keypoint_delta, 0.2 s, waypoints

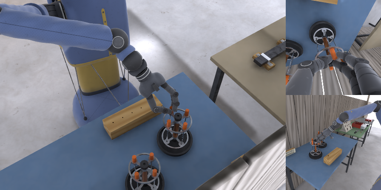R 100 997 674, 57 77 -29, 75 -34 57, 3, tips 0 -14 177, 15 17 179, -15 8 177. Base. Camera 1214, -1 80 60, 100 1 0

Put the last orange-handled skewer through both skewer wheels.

R500500500503498502497501497t500499500i500501500m500501500 B500500500
